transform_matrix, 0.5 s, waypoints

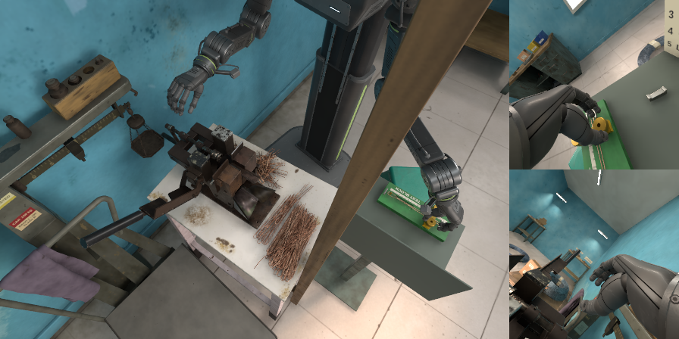R 535 -82 286, 64 17 -74, 72 20 67, 35, tips 12 15 105, 18 63 106, 3 63 105, -10 64 102, -23 65 92. L 203 576 86, 6 -9 -99, 32 -94 10, 31, tips 11 -15 105, 20 -58 106, 5 -59 105, -8 -34 55, -18 -33 50. Base. Camera 771 460 925, -33 -38 -87, -73 69 -2
right matrix: -0.263 0.718 0.645 0.535 0.965 0.196 0.175 -0.082 -0.001 0.668 -0.744 0.286; gripper: 0.035; thumb: 0.012 0.015 0.105; index: 0.018 0.063 0.106; middle: 0.003 0.063 0.105; ring: -0.010 0.064 0.102; little: -0.023 0.065 0.092
left matrix: 0.947 0.317 0.057 0.203 0.321 -0.943 -0.091 0.576 0.025 0.105 -0.994 0.086; gripper: 0.031; thumb: 0.011 -0.015 0.105; index: 0.020 -0.058 0.106; middle: 0.005 -0.059 0.105; ring: -0.008 -0.034 0.055; little: -0.018 -0.033 0.050
base: 0.000 0.000 0.000

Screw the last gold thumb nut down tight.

right matrix: -0.263 0.718 0.644 0.537 0.965 0.195 0.177 -0.083 0.001 0.668 -0.744 0.285; gripper: 0.036; thumb: 0.012 0.015 0.104; index: 0.018 0.064 0.105; ring: -0.010 0.063 0.102
left matrix: 0.942 0.333 0.040 0.204 0.336 -0.937 -0.101 0.570 0.003 0.109 -0.994 0.081; gripper: 0.005; thumb: 0.014 -0.038 0.099; index: 0.019 -0.047 0.103; middle: 0.005 -0.050 0.103; ring: -0.008 -0.034 0.053; little: -0.018 -0.033 0.049
